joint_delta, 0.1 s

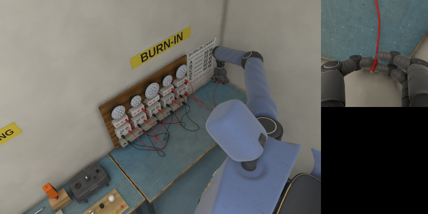R joints 84 67 -123 43 -59 18 72, 624 -1041 57, -2 -13 -99, 100 4 -3, 5, tips 0 -14 157, 15 14 159, -15 14 160. Torso joints 830. Base. Camera 8 395 1424, 47 -50 -73, -78 -61 -8

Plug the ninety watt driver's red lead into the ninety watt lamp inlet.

R571550504593452442472495t500510494i500493497m500490495 B500500500
